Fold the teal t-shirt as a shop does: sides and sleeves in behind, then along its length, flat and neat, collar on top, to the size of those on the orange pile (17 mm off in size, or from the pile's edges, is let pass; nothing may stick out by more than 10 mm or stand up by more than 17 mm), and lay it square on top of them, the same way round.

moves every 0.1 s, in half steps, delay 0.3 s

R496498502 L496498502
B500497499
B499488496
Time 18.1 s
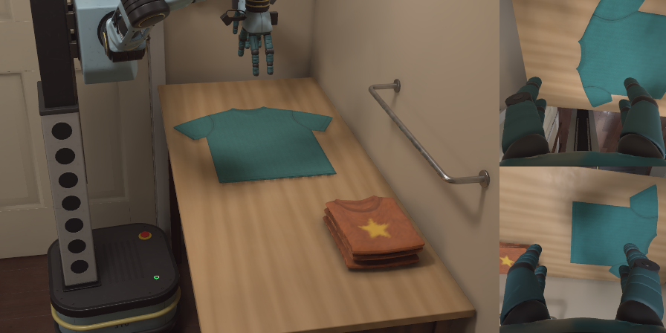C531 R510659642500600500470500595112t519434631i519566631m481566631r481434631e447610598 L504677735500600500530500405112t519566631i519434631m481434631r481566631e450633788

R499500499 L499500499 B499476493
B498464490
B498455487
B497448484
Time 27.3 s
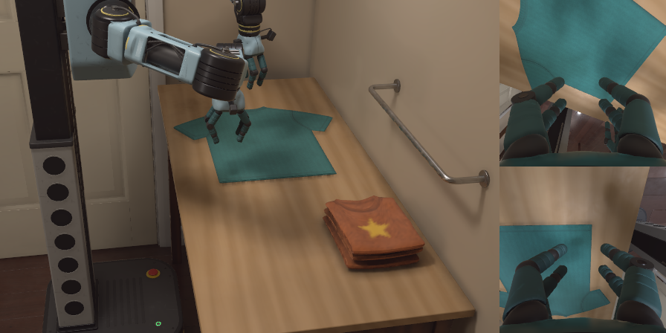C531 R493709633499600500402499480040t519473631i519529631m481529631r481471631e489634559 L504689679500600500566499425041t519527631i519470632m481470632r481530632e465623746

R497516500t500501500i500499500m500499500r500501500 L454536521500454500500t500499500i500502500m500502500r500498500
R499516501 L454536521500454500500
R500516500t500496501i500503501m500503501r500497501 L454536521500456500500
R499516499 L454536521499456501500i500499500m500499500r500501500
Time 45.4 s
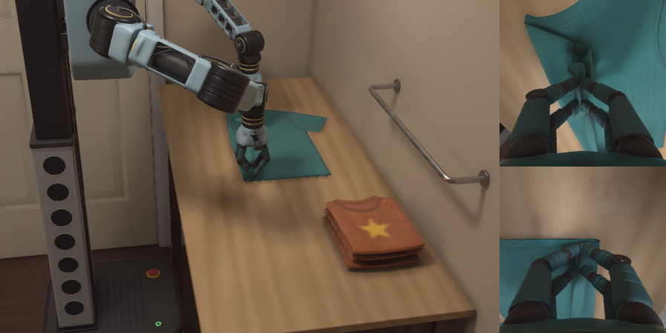C531 R509734634500600500402500480000t519490630i519506631m481503630r481487630e491645568 L505726707501600500600499491000t519502630i519487630m481489630r481504630e456638756

L472496499501474501500
L482498500
hold
hold
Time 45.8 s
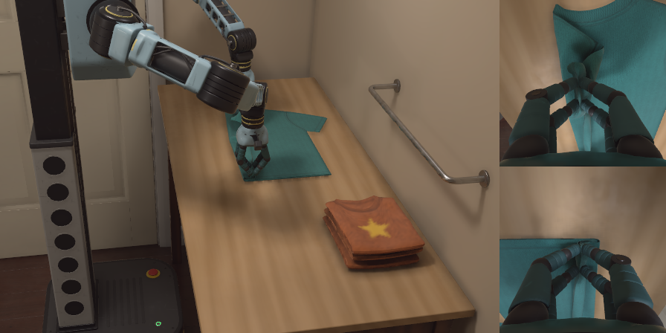C531 R509734634500600500402500480000t519490630i519506631m481503630r481487630e491645568 L499725706501600500600499509000t519502630i519487630m481489630r481504630e453638759

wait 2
R497498500 L493496499500496500500
R496496499 L489494498500492500500
R493496499 L479490497500488500500
R490494499 L471488496499482499500
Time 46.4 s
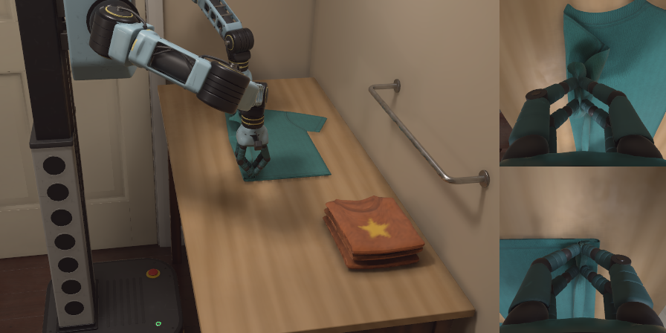C531 R509734634500600500402500480000t519490630i519506631m481503630r481487630e491645568 L498725706500600500599500513000t519502630i519487630m481489630r481504630e453638759

R487492499 L463486494500478500500
R484492500 L458486493500474500500
R483492498 L454486491499474501500
R484494497 L451488492499472501500
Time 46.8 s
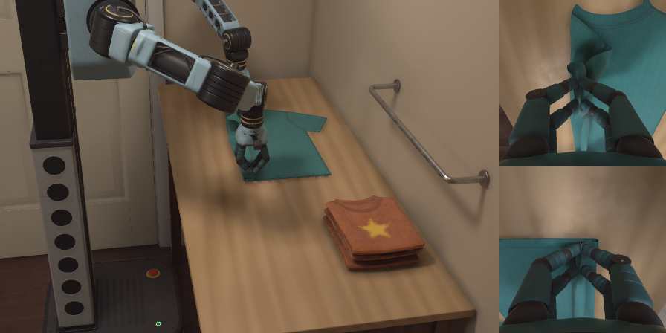C531 R509734634500600500402500481000t519490630i519506631m481503630r481487630e491645567 L495723706500600500598500520000t519502630i519487630m481489630r481504630e451637761

R483494498 L451492492499474501500
R483496498 L451496492500474500500
R483496498 L451498492500476500500e488500508
R483498495 L451502489500476500500e491498508
